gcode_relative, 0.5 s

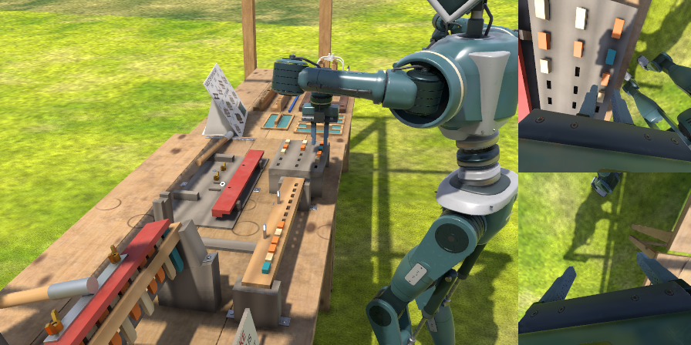R 267 -382 265, -1 0 -100, 64 77 -1, 110. L 422 104 145, 0 1 -100, -87 -49 -1, 26. Base. Camera -401 1260 703, 62 -66 -43, -73 -68 -3

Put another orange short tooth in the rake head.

T2 G91 G1 X2.9 Y-7.2 Z-11.4 A-0.1 B0.1 C0.4 S25.9
